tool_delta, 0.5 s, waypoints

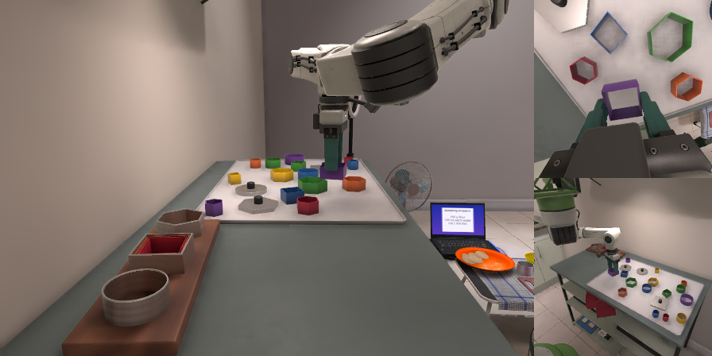R 151 184 860, 0 100 0, 33 0 94, 53. Base. Camera 289, -1 25 97, 100 3 0

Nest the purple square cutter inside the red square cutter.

R584325490500499484494 B500500500
